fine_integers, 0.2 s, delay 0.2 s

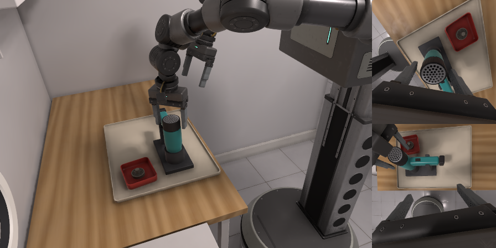R 474 -143 1044, 36 10 -93, 28 -96 0, 110. L 590 2 969, 0 0 -100, 83 -56 0, 80. Base. Camera 690 741 1443, -16 -82 -55, -97 23 -6
47429,-14348,104409,-30040,-4310,-5816,11000,59005,245,96861,-27737,-14740,21,7981,0,0,0

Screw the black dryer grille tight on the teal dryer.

47421,-14349,104417,-30039,-4309,-5819,11000,58911,259,98531,-27745,-14703,42,7981,9,2,2
